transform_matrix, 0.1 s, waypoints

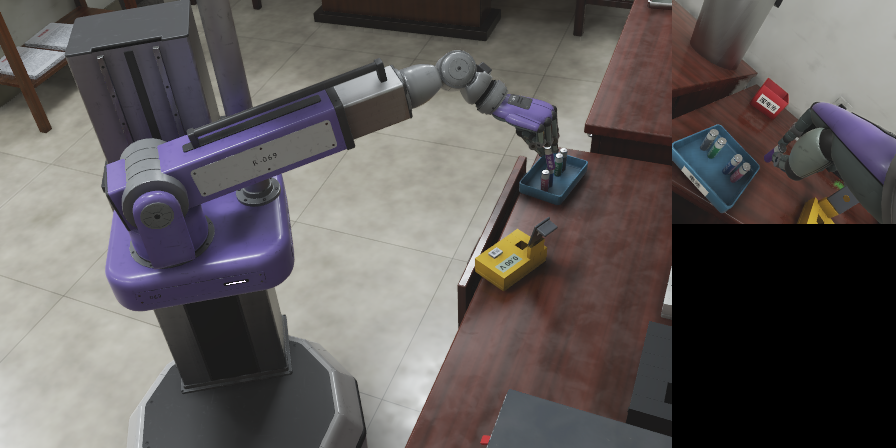R 45 721 123, 15 28 -95, 47 82 31, 0, tips 15 38 122, 16 61 122, 7 31 73, -8 28 65, -17 31 57. Camera 1146 284 990, -75 2 -66, 13 98 -12
matrix: -0.867 0.475 0.149 0.045 0.498 0.822 0.276 0.721 0.008 0.314 -0.950 0.123; gripper: 0.000; thumb: 0.015 0.038 0.122; index: 0.016 0.061 0.122; middle: 0.007 0.031 0.073; ring: -0.008 0.028 0.065; little: -0.017 0.031 0.057

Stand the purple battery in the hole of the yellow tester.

matrix: -0.832 0.518 0.197 0.073 0.554 0.789 0.266 0.700 -0.017 0.331 -0.944 0.120; gripper: 0.001; thumb: 0.017 0.054 0.116; index: 0.018 0.049 0.119; middle: 0.007 0.032 0.071; ring: -0.008 0.028 0.063; little: -0.016 0.031 0.058
